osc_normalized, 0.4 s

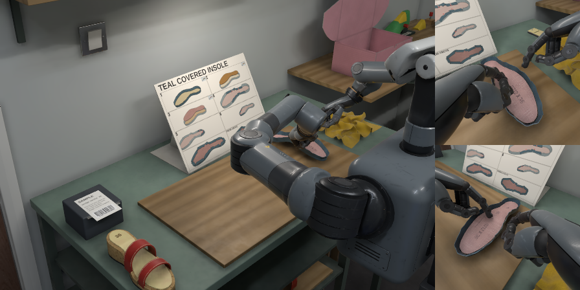R 508 -426 67, -26 42 -87, 94 33 -12, 0, tips 35 77 94, 30 110 120, 6 40 64, -13 38 59. L 498 -308 59, -18 -44 -88, -98 19 11, 0, tips 35 -77 95, 30 -111 120, 6 -40 65, -13 -38 59. Base. Camera -291 918 887, 61 -61 -50, -70 -71 1

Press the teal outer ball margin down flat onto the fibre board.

[-0.032, 0.147, -0.042, 0.000, 0.000, 0.000, 1.00, 0.000, 0.000, 0.000, 0.000, 0.000, 0.000, 0.000, 0.000, 0.000, 0.000, 0.000, 0.000, 0.001, 0.001, -0.035, 0.000, 0.000, 0.000, 1.00, 0.000, 0.000, 0.000, 0.000, 0.000, 0.000, 0.000, 0.000, 0.000, 0.000, 0.000, 0.000, 0.000, 0.000, 0.000]
